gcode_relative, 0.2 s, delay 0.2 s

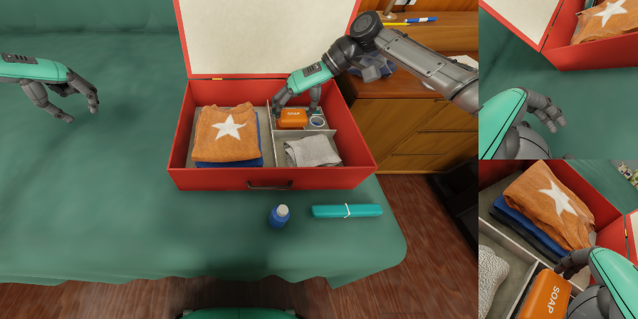R 702 -156 71, 0 0 -100, -1 100 0, 75, tips 15 3 125, 24 93 125, 6 93 125, -10 42 56, -22 42 51. L 618 359 147, 0 0 -100, -69 73 0, 34, tips 15 -23 125, 24 -71 125, 7 -72 126, -10 -40 66, -22 -39 59. Base. Head 0 27. Camera 295 0 436, 56 0 -83, 0 -100 0

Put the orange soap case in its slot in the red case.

T1 G91 G1 X3.3 Y-0.1 Z-2.8 A0.0 B0.0 C-0.3 S60.5
T2 G91 G1 X0.0 Y0.0 Z0.0 A0.0 B0.0 C0.0 S33.7
